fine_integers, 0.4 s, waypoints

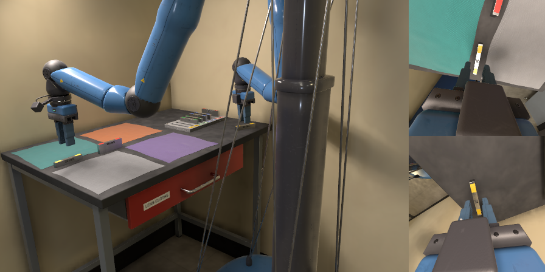R 283 -323 844, -2 -6 -100, 94 -35 0, 26. L 538 346 877, 0 0 -100, -100 -5 0, 30. Base. Camera -507 885 1210, 62 -73 -29, -77 -64 -3
28298,-32264,84352,25479,17695,-830,2647,53782,34601,87684,22697,-21688,57,3035,0,0,0

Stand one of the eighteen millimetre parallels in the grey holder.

28162,-32349,82252,25460,17701,-923,2647,53814,34589,87670,22698,-21689,53,3035,-1,1,0
